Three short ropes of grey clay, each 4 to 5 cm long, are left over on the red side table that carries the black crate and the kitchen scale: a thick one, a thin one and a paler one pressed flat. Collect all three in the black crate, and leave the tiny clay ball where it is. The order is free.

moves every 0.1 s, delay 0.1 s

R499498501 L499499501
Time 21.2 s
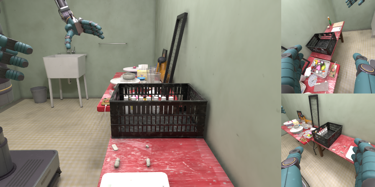C518 R405514391571540558561505421202t500381732i537616735m500616735r463616735e300383379 L405507575553547430416537461202t500620732i537383734m500383734r463383734e307366633

Ri500504499r500504499
Ri500517493r500517493
Ri500527487r500527487
Ri500536478r500536478
hold
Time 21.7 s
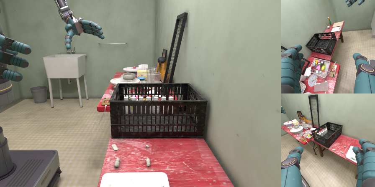C518 R405514391571540558561505421202t500381732i537644722m500616735r463644722e300383379 L405507575553547430416537461202t500620732i537383734m500383734r463383734e307366633

Ri500518487r500518487
Ri500510492r500510492
Ri500506495r500506495
Rt500501500
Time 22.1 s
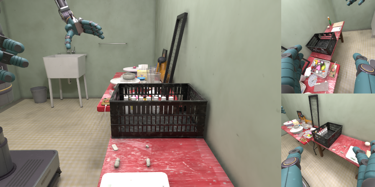C518 R405514391571540558561505421202t500380732i537663708m500616735r463663708e300383379 L405507575553547430416537461202t500620732i537383734m500383734r463383734e307366633

R501498501498500499500t500506500m500494500
R504499502495500499500t500511500m500489500
R509501503491499499500t500511500m500489500
R515503503488499499500t500510499m500489499
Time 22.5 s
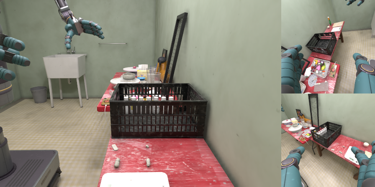C518 R407515391571543556562499421187t500391732i537664707m500606735r463664707e300382380 L405507575553547430416537461202t500620732i537383734m500383734r463383734e307366633

R521504503486498499500t500507500m500489500
R526506503483498499500t500506500m500489500
R530506504482498498500t500506500m500488500
R531507504481497499500t500507500m500489500
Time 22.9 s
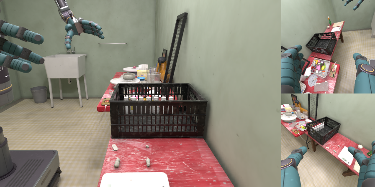C518 R418518392571552548565480426164t500399732i537664707m500592735r463664707e304380383 L405507575553547430416537461202t500620732i537383734m500383734r463383734e307366633

R532507504480497500500t500508500m500489500
R533507504480497500500t500508500m500488500
R533508504481497500500t500508499m500488500
R533508504481496500500t500509499m500488500
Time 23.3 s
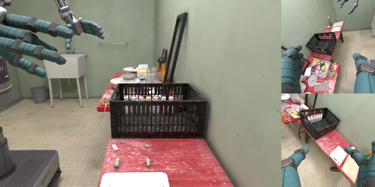C518 R432523393569563537569461439140t500408732i537664707m500577735r463664707e311379388 L405507575553547430416537461202t500620732i537383734m500383734r463383734e307366633

R533507504481496501500t500509500m500488500
R533507504480496502500t500509500m500488500
R534507504480496502500t500510500m500488500
R534508505481495502500t500511500m500488500
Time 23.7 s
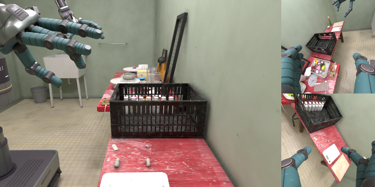C518 R447528394565572524574448457116t500419732i537664707m500562735r463664707e320380393 L405507575553547430416537461202t500620732i537383734m500383734r463383734e307366633

R534508504482495503500t500511500m500488500
R534508504481494503500t500510500m500488496
R535508504481494503500t500510500m500488488
R535508504481494504500t500511500m500489483e544508543
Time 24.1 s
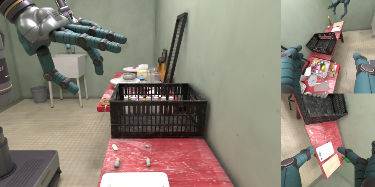C518 R461533396560579512579443479087t500431732i537664707m500546730r463664707e335383405 L405507575553547430416537461202t500620732i537383734m500383734r463383734e307366633

R535508504482494504500t500512500m500488481e545510548
R534508504482494505500t500512500m500489488e546513553
R533508504483494505500t500512499m500497494e546516558
R534508503483493505500t500512491m500499498
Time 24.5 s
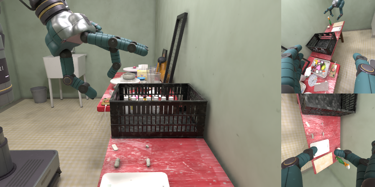C518 R476537397553585499585447501060t500444732i537664707m500533711r463664707e352387425 L405507575553547430416537461202t500620732i537383734m500383734r463383734e307366633

R535508503482493506500t500512484m500498499
R535509503482493507500t500511481
R535508505482493507500t500511484
R534509503483492507500t500509490
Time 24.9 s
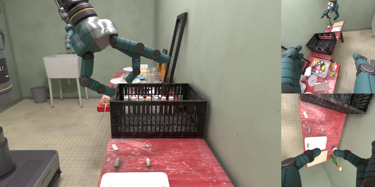C518 R490542398545588486588459522042t500461712i537664707m500531710r463664707e368401449 L405507575553547430416537461202t500620732i537383734m500383734r463383734e307366633

R534508504483492507500t500502503i500498502m500494498r500498502
R532509502484492508500t500494506i500501500m500499500r500501500
R530509503485492507500t500498499
R526508502487493506500t500502496
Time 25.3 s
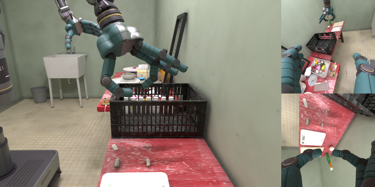C518 R504546399536589473588477541040t500461712i537664706m500529710r463664706e378423462 L405507575553547430416537461202t500620732i537383734m500383734r463383734e307366633

R520506502489494505500
R514504501491495504500t500503498
R507502500494496502500t500503499
R503500500497498500500
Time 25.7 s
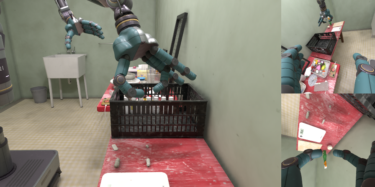C518 R511548400531588464586490549037t500465708i537665706m500530710r463665706e381440463 L405507575553547430416537461202t500620732i537383734m500383734r463383734e307366633

Rt500502500
hold
hold
hold
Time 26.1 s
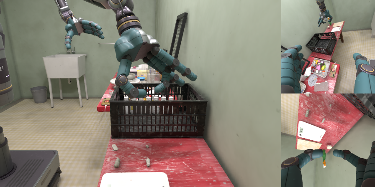C518 R511548400531588464586490550035t500466708i537665706m500530710r463665706e381440464 L405507575553547430416537461202t500620732i537383734m500383734r463383734e307366633

hold
R496497498
hold
hold
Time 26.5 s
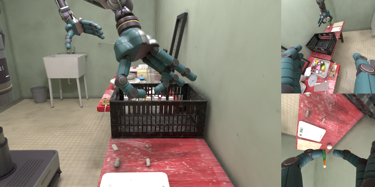C518 R511548399532588464586489550035t500467708i537665706m500530710r463665706e381439464 L405507575553547430416537461202t500620732i537383734m500383734r463383734e307366633

R498497500
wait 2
R498500500 L498499500
R498503500e501515498 L498502500e503507501
R498508499e501520498 L499508499e503513500
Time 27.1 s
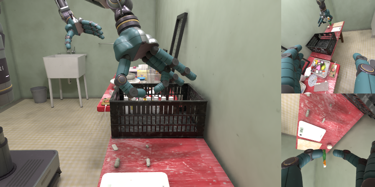C518 R510548399531588464586490550035t500467708i537665706m500530710r463665706e381439464 L405507575553547430416537461202t500620732i537383734m500383734r463383734e307366633

R498514499e501525497 L499514499e503519500
R499518499e501528497 L499518499e504523501
R499522500e501531496 L499522500e506526502
R498524500e501533496 L499525500e507528503
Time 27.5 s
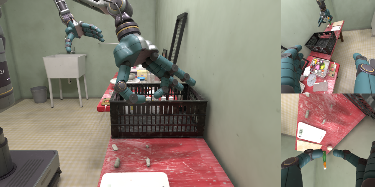C518 R511556399531588464586490550035t500467708i537665706m500530710r463665706e381448464 L405514575553547430416537461202t500620732i537383734m500383734r463383734e307374633

R498524500e501532497 L499524500e506527502
R499520500e501530497 L499520499e504525501
R498519500e501529497 L499519499e503523500
R498519499e501530497 L498519499e503524500
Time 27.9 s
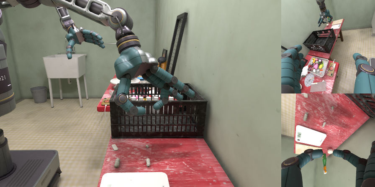C518 R511566399531588464586490550035t500467708i537665706m500530710r463665706e381457464 L405524575553547429416537461202t500620732i537383734m500383734r463383734e308384633

R498520499e501531496 L498521500e504524500
R499519500e501529496 L499519500e503523500
R498519500e501529497 L499519499e504524501
R498518500e501529497 L499518499e503523501
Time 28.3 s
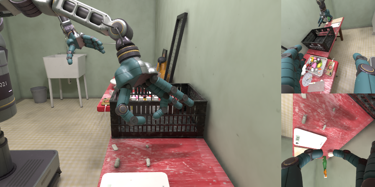C518 R511575399531588464586490550035t500467708i537665706m500530710r463665706e381467464 L405534575553547430416537461202t500620732i537383734m500383734r463383734e308393633

R498520500e501529497 L499520500e504524501
R499519500e501529496 L499519500e503523500
R498519499e501529496 L499519500e503523500
R498518499e501529497 L499519499e503523500
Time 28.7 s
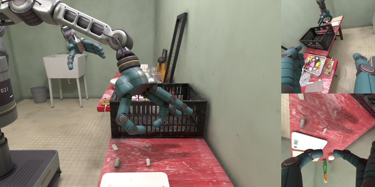C518 R510584399531588464586490550035t500467708i537665706m500530710r463665706e381476464 L405543575553547430416537461202t500620732i537383734m500383734r463383734e308402633

R498519499e501529497 L499519499e503524500
R499520500e501530497 L499520499e503524500
R499520500e501530497 L499520500e503524500
R499520500e501530497 L499520500e503524501
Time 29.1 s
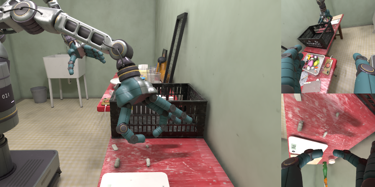C518 R510593399531588464586490550035t500467708i537665706m500530710r463665706e381485464 L405552575553547430416537461202t500620732i537383734m500383734r463383734e308412633

R498519500e501529497 L499519499e503524501
R498518500e501528497 L499519499e503523500
R498516500e500526497 L498516500e501521499
R499511500e500523497 L498511500e499517498
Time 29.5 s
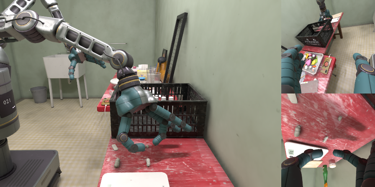C518 R510602399531588464586490550035t500467708i537665706m500530710r463665706e381493464 L405561575553547430416537461202t500620732i537383734m500383734r463383734e307420633

R499505499e501517497 L499505499e501511499
hold
hold
hold
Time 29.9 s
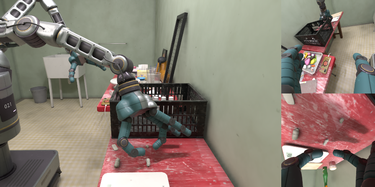C518 R511604399532588464586489550035t500467708i537665706m500530710r463665706e381495464 L405563575553547430416537461202t500620732i537383734m500383734r463383734e307422633

R498500500 L499500500
hold
R498501500
R498507498
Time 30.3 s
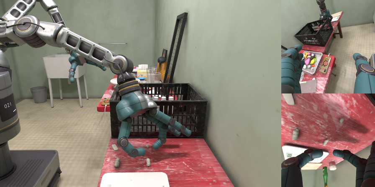C518 R510604399532588464586490550035t500467708i537665706m500530710r463665706e381496464 L405563575553547430416537461202t500620732i537383734m500383734r463383734e307422633

R497514496500501500500
R497518496
R497519497
R497517497
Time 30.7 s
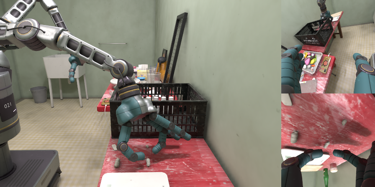C518 R510611398531588463587490549035t500467708i537665706m500530710r463665706e381501463 L405563575553547430416537461202t500620732i537383734m500383734r463383734e307422633

R498513498
R499509500
R499506500
hold
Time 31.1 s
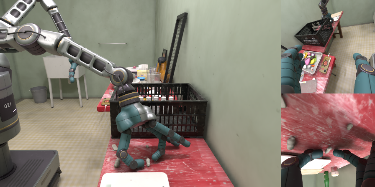C518 R510616398531588463587490549035t500467707i537665706m500530710r463665706e382505462 L405563575553547430416537461202t500620732i537383734m500383734r463383734e307422633

hold
Rt500499502
hold
Rt500503502m500496501
Rt500504501
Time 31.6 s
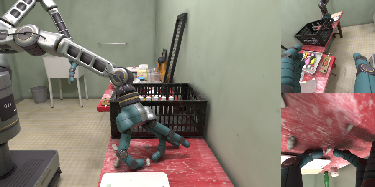C518 R510616398531588463587491549034t500467707i537665706m500530710r463665706e382505462 L405563575553547430416537461202t500620732i537383734m500383734r463383734e307422633

Rm500495500
Rt500503501m500494500
hold
Rt500502501m500495500
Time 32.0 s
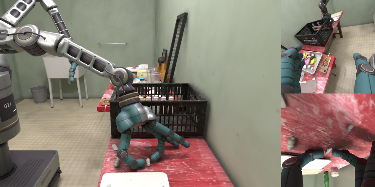C518 R510616398530588463587491549024t500471707i537665706m500523711r463665706e382505462 L405563575553547430416537461202t500620732i537383734m500383734r463383734e307422633

Rt500503501m500494499
hold
Rt500503501m500495500
Rt500503501m500495500
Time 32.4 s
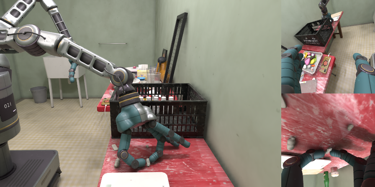C518 R510616398530588463587491549015t500474707i537665706m500517710r463665706e382505462 L405563575553547430416537461202t500620732i537383734m500383734r463383734e307422633

Rt500503501
Rt500504501m500495500
Rt500504501m500495500
Rt500505501m500495500
Rt500501500m500499499
Rt500502500i500496503m500497499r500496503
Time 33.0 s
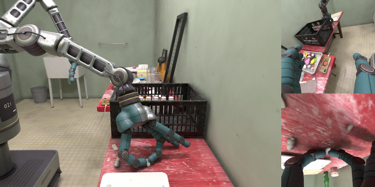C518 R510616398531588463587490549006t500478707i537663707m500512711r463663707e382505462 L405563575553547430416537461202t500620732i537383734m500383734r463383734e307422633

Ri500494505r500494505
Rt500502500i500492507m500497499r500492507
Ri500490508r500490508
Ri500492506r500492506
Ri500496503r500496503
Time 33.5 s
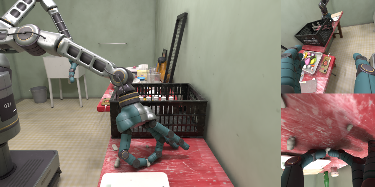C518 R510616398531588463587490549006t500478707i537654715m500512710r463652716e382505462 L405563575553547430416537461202t500620732i537383734m500383734r463383734e307422633

R498503499i500495503r500497502
R498500499500501500500i500496503r500499501
R498495499i500498502r500500499
R498489499i500499500r500502498
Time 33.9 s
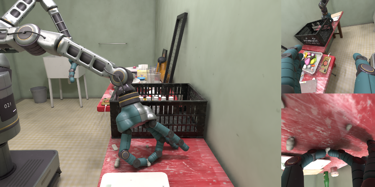C518 R510616398531588464587489548006t500478708i537653716m500511710r463650718e382504462 L405563575553547430416537461202t500620732i537383734m500383734r463383734e307422633

R498481499i500501499r500503498
R498476500r500503498
R498477501i500503498r500502499
R498487500r500502499
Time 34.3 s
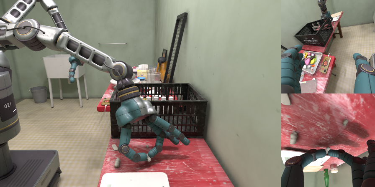C518 R510608398531588463587489549005t500478708i537654715m500511710r463654715e381497463 L405563575553547430416537461202t500620732i537383734m500383734r463383734e307422633

R498496499i500502499
Rr500501499
Rr500502498
Rr500502498
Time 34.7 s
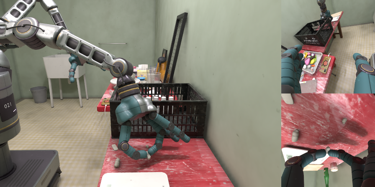C518 R510607398531588463587490548005t500478708i537656714m500511710r463656714e381498463 L405563575553547430416537461202t500620732i537383734m500383734r463383734e307422633

Ri500501499r500500499
R499497501
hold
Rr500501500
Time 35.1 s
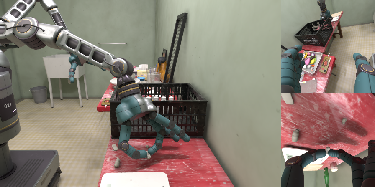C518 R510607398531588463587490548005t500478708i537657713m500511710r463655713e381497463 L405563575553547430416537461202t500620732i537383734m500383734r463383734e307422633

hold
Ri500499500
hold
R499490499
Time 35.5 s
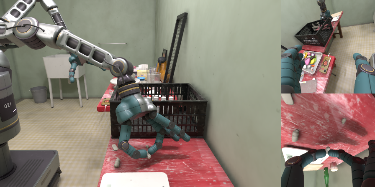C518 R510607398531588463587490548005t500478708i537655714m500511710r463657713e381497463 L405563575553547430416537461202t500620732i537383734m500383734r463383734e307422633

R499478498500499500500
R499465499i500501500
R499456500501498499500
R499450503
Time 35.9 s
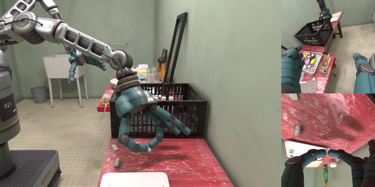C518 R510595398532587464586489550005t500478708i537657713m500511710r463656713e380488464 L405563575553547430416537461202t500620732i537383734m500383734r463383734e307422633

R500445505500498500500e495478503
R501444511499498500500e496481508
R502445517499498500500
R505448524499498500500
